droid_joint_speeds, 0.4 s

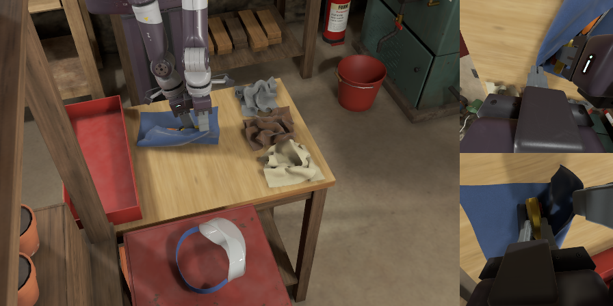R joints -23 67 7 89 -54 -7 -8, 506 25 842, 27 22 -94, 96 -10 26, 21. L joints -15 76 -15 83 -3 30 -75, 566 58 898, 11 0 -99, -99 4 -11, 1. Torso joints 809. Base. Camera 1568 -89 1874, -66 15 -74, 25 97 -3

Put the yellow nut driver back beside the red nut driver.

[0.02, 0.08, -0.15, 0.08, -0.20, -0.03, 0.17, 0.61, 0.00, 0.00, 0.00, 0.00, 0.00, 0.00, 0.00, 0.97, 0.000, 0.000, 0.000, 0.000]
